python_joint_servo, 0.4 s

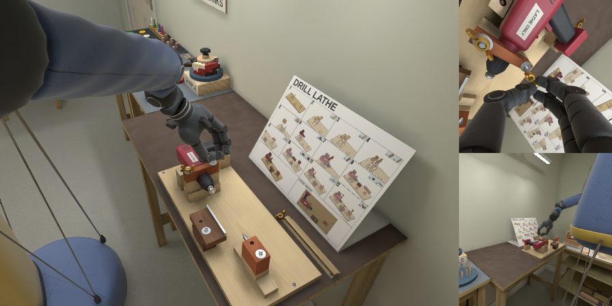R joints 85 80 -118 129 -38 -44 87, 604 -476 176, 53 -8 -84, 73 55 41, 0, tips 0 -8 176, 15 9 179, -15 6 177. Torso joints 939. Base. Camera 244 -1098 749, 41 66 -63, 85 -53 0
arm.servo_j([1.491, 1.404, -2.051, 2.247, -0.660, -0.769, 1.523])
arm.gripper.move(0.000)
arm.move_thumb(0.000, -0.008, 0.176)
arm.move_index(0.015, 0.009, 0.179)
arm.move_middle(-0.015, 0.006, 0.177)
torso.move(0.939)
base.move(0.000, 0.000, 0.000)

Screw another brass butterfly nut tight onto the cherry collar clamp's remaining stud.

arm.servo_j([1.498, 1.413, -2.041, 2.227, -0.675, -0.676, 1.516])
arm.move_thumb(0.000, -0.006, 0.175)
arm.move_index(0.015, 0.006, 0.177)
arm.move_middle(-0.015, 0.005, 0.177)
